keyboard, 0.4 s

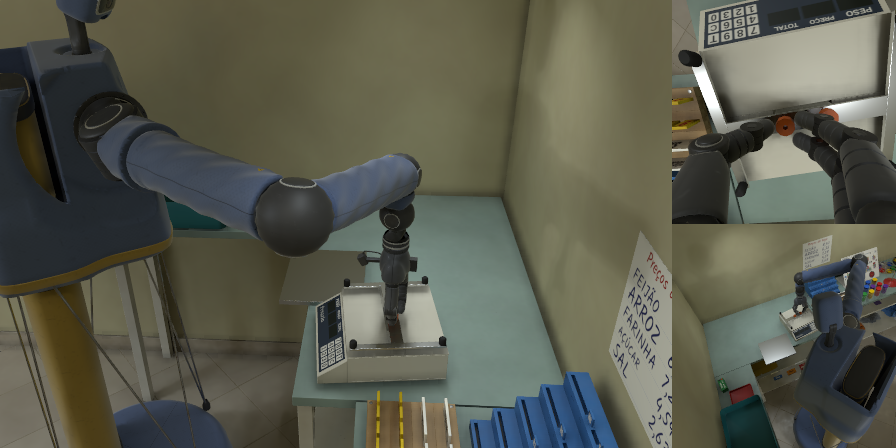R 128 916 1204, 1 100 0, 20 -1 98, 24, tips 0 -24 177, 15 23 178, -15 22 178. Base. Camera 1048, 0 49 87, 100 1 0

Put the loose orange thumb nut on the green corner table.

> a1 w1 e41
